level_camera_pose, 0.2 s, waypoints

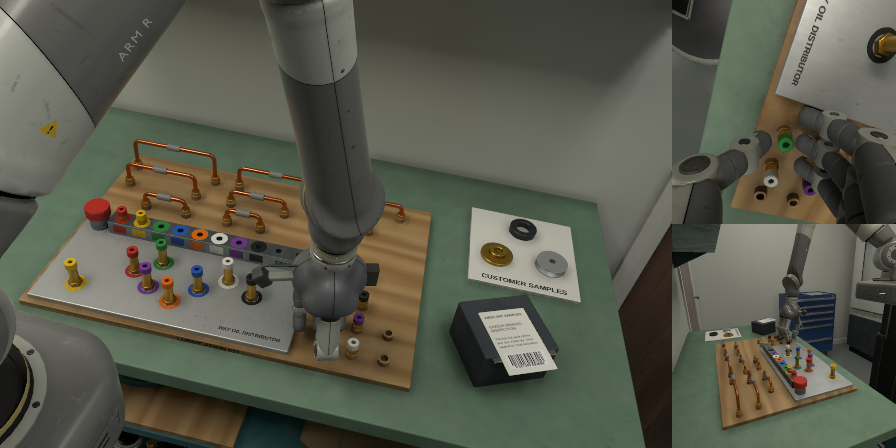R 45 708 567, -1 100 7, -9 -7 99, 25, tips 0 -25 176, 30 23 178, 0 23 178, -30 23 178. Base. Camera 758, 6 65 75, 100 -9 0
R511677392499600507491493599025t500500500i500500500m500500500r500500500 B500500500

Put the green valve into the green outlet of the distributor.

R511677392499600507492493599013t500506500i500495500m500494500r500495500 B501500500
